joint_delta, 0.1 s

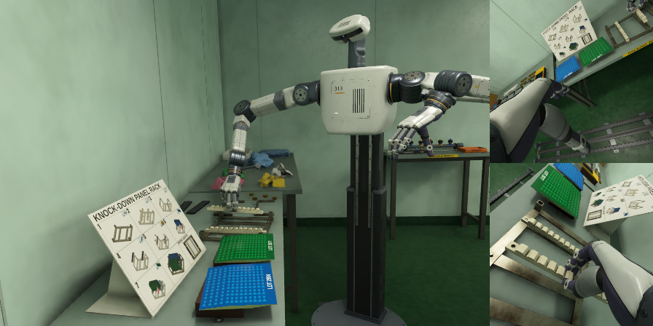R joints -5 80 -39 105 43 -17 27, 400 -412 900, 0 -1 -100, 95 32 0, 11, tips 15 34 125, 24 59 126, 6 60 125, -10 42 56, -22 42 51. L joints 54 77 -50 116 95 -61 -17, 476 295 1174, 0 -1 -100, -64 77 0, 96, tips 15 12 123, 21 -106 124, 4 -106 125, -13 -107 122, -28 -104 102. Torso joints 872. Base. Camera 1575 488 1336, -80 -57 -16, -57 82 -5

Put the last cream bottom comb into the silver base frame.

R484470486495465520479489t502519494i498490497m500493497r500501499l500500500 L501499500500499499501500 B500500500
